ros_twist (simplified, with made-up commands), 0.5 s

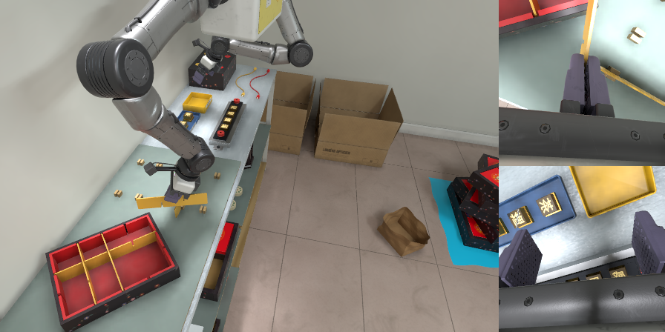R 231 -151 193, 45 1 -89, -9 -99 -5, 94. L 32 497 134, 42 22 -88, 47 -88 0, 2. Camera -369 1058 835, 22 -72 -65, -94 -33 5

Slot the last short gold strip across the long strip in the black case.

right_twist: {linear: {x: 0.000, y: 0.000, z: 0.000}, angular: {x: 0.00, y: 0.00, z: 0.00}}
right_gripper: {position: 0.094}
left_twist: {linear: {x: 0.026, y: 0.095, z: -0.002}, angular: {x: 0.00, y: 0.00, z: -0.73}}
left_gripper: {position: 0.000}
